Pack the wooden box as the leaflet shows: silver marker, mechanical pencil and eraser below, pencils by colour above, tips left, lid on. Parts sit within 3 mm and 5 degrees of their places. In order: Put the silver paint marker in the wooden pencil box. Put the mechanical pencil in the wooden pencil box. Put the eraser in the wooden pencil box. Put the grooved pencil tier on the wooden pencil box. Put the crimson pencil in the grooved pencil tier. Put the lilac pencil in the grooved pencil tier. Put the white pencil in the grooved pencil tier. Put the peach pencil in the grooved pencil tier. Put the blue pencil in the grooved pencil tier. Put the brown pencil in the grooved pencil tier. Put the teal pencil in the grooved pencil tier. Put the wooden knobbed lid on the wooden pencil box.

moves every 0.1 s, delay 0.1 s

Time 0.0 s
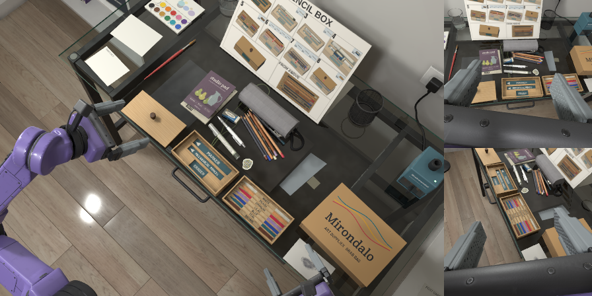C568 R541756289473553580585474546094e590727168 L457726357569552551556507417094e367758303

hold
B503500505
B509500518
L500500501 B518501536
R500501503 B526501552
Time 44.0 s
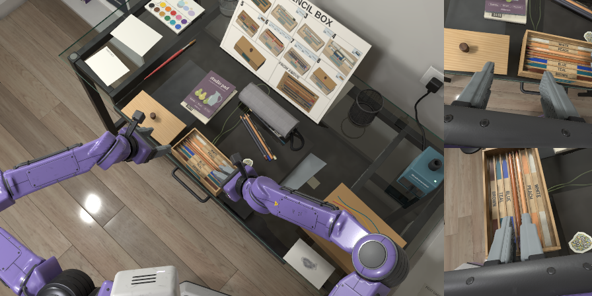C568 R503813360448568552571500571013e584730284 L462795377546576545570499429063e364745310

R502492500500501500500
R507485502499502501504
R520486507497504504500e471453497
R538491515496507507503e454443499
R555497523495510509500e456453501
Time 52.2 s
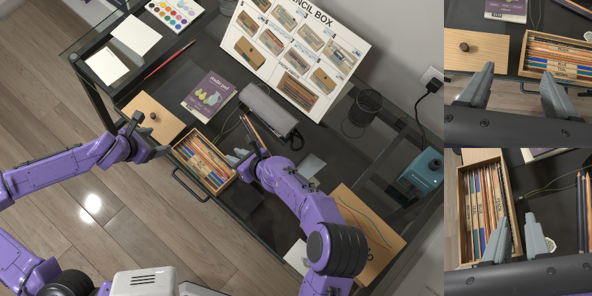C568 R518808372450569552576507564022e559710286 L461795377546576545570499429063e364744310

R569511517495516517500
R567510516495515516500
R556508513496513513500
R543506510497510510500
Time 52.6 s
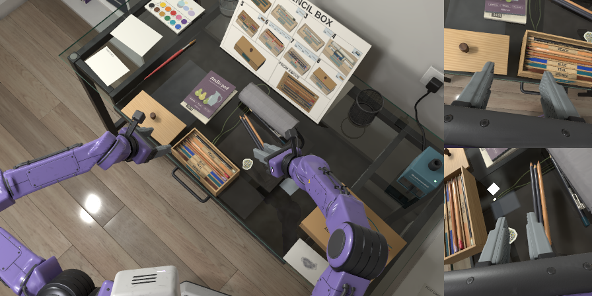C568 R538811377447563556583524550026e570717287 L462795377546576545570499429063e364744310

R527504506
hold
hold
hold
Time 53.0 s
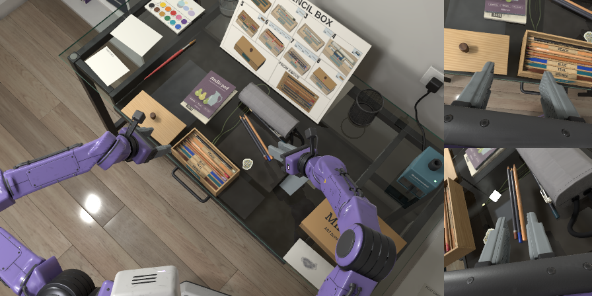C568 R545812379447562558584529546026e573720287 L462795377546576545570499429063e364744310

hold
R496505504500500501484
R492510508
R487516512
R485519515
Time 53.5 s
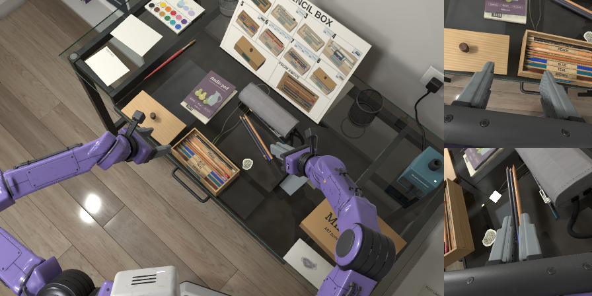C568 R543814380446561558584530546010e572722288 L462795377546576545570500429063e364744310

R487519512
R491517509
R496513505
R499510503
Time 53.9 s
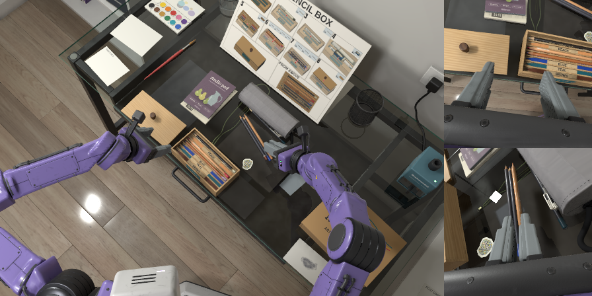C568 R540820383446561558584530546010e571728292 L462795377546576545570499429063e364744310

R501506502
R502503502
R506501503
R508501504500500499500
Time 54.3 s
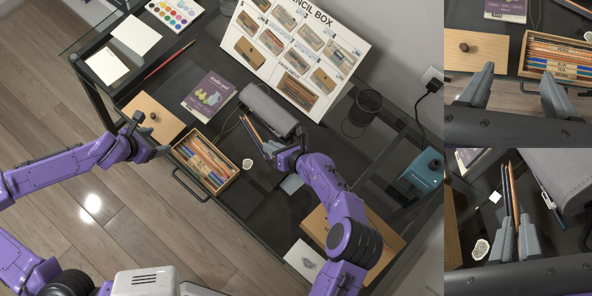C568 R540821384446561558584530546010e571729292 L462795377546576545570499429063e364744310

R508501504501500497500
R505502502503500494500
R503502501505500490500
R502502501507500487500e501493497
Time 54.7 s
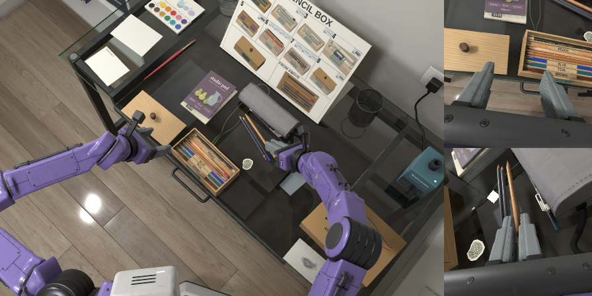C568 R542822385448562559584527546010e571729292 L462795377546576545570499429063e364744310

R502501501508501484500
R501501501509500483500
R500501500508500486500
R499501499506500489500
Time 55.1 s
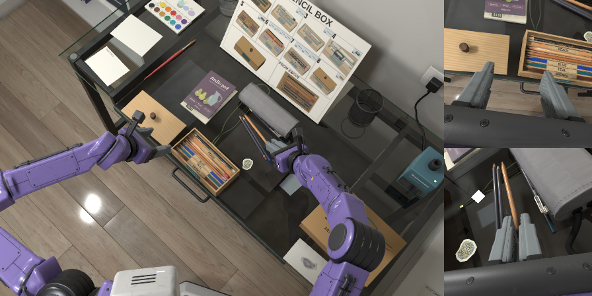C568 R542822386458564565588509547010e573728291 L462795377546576545570499429063e364744310

R500500499503500493500
hold
hold
R500500500500500500490
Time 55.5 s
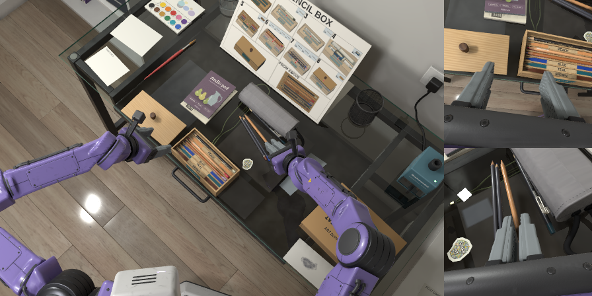C568 R542822385463564567588500548010e576729289 L462795377546576545570499429063e364744310

R500500500500500500500
hold
hold
hold
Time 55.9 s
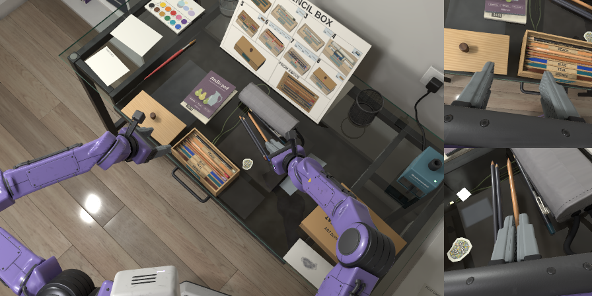C568 R542822385463564567588500548007e576729289 L462795377546576545570499429063e364744310

hold
R499492499
R495484497500499500500
R484476490500496499500
R470474483499492499500
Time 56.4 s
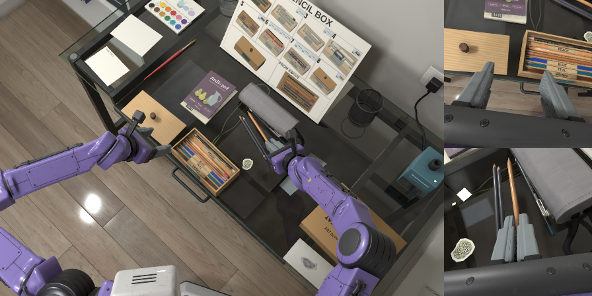C568 R541819385463564567587500548007e575726288 L462795377546576545570499429063e364744310

R456474475498489499500
R448475471497487499500e474465494
R444476468497486499500e471465493
R443477467497486498500e468467493
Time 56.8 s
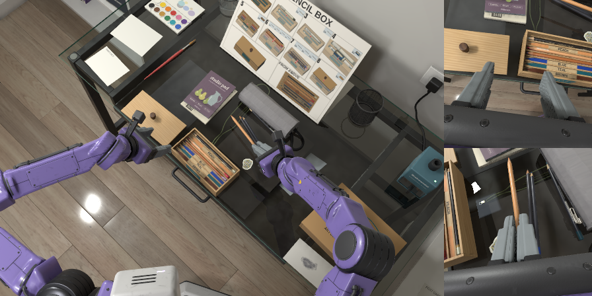C568 R527811377456566561581500559007e570716286 L462795377546576545570499429063e364744310

R446481467498487498500e470471492
R450485469498488498500e474477493
R460495476498491499500
R472504483
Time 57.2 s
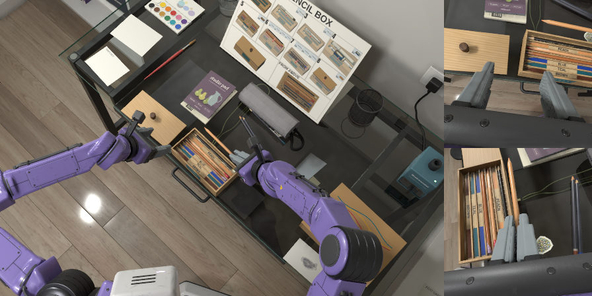C568 R511805368450568553573499568007e562708284 L462795377546576545570499429063e364744310

R484507490499497500500
hold
hold
hold
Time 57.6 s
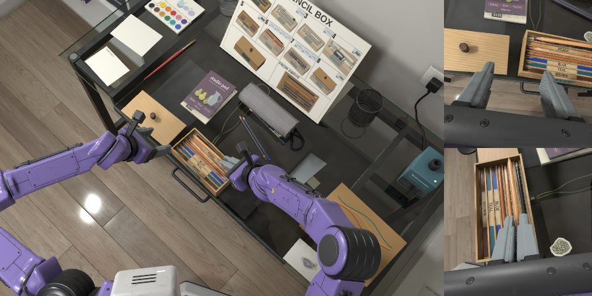C568 R507807365449569552571500570007e562709285 L462795377546576545570499429063e364744310

hold
hold
R497505503500501500500
R494509506
R494514507
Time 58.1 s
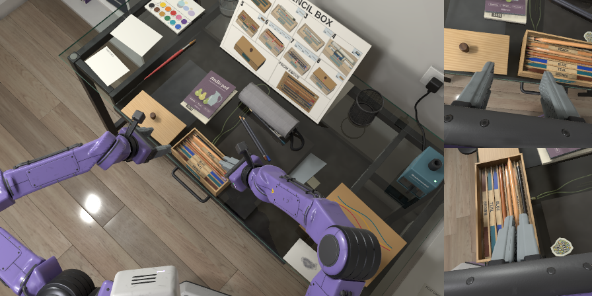C568 R507808365449569552571500570007e563711286 L462795377546576545570499429063e364744310

R496515505500501500500
R498514502
R500510501500501500510
R501506500500501500506
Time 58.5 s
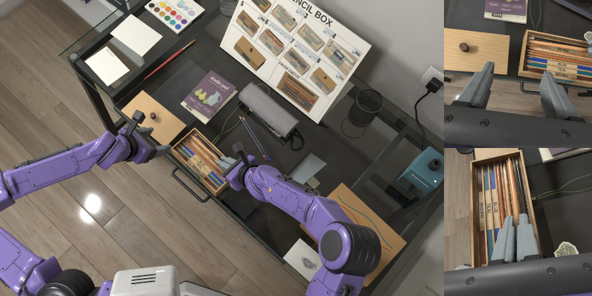C568 R505812367450569552572500570009e566716288 L462795377546576545570499429063e364744310

hold
hold
hold
hold
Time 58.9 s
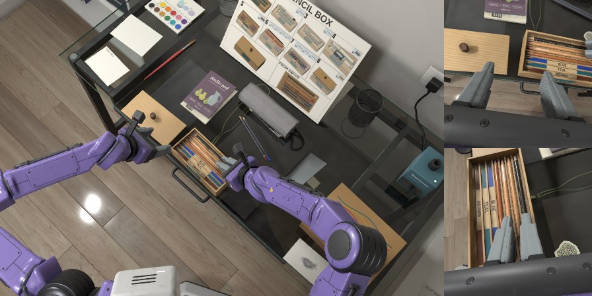C568 R505813367450569552572500569013e568718288 L462795377546576545570499429063e364744310

hold
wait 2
R503491501500500501500
R509484502500501502505
R526485507498505506500
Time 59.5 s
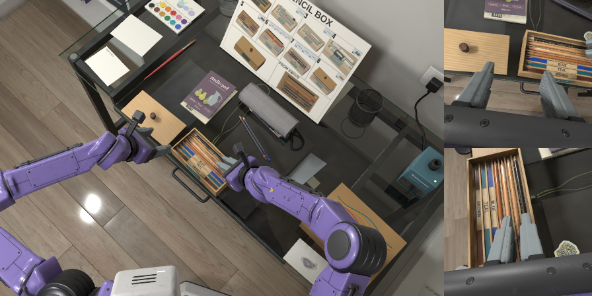C568 R506812367450569552572501569013e568717288 L462795377546576545570499429063e364744310

R543493511495509509506
R560501516494512513500
R568506518493514515504
R571507518493514515500
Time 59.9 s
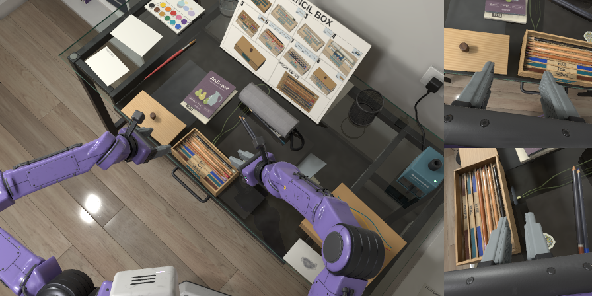C568 R518810371448566554578510562026e565713286 L462795377546576545570499429063e364744310

R568507517493514514500
R557506514494511512500
R543505510495509509500
R527503506
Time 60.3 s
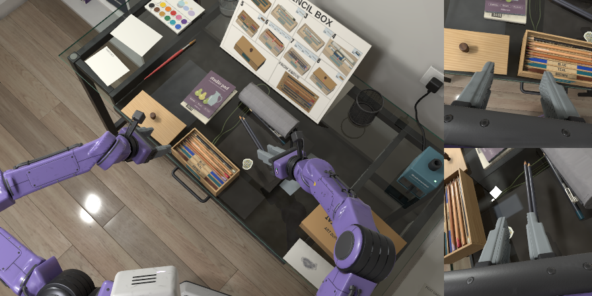C568 R539812376446562557583528549026e573718286 L462795377546576545570499429063e364744310

hold
hold
hold
hold
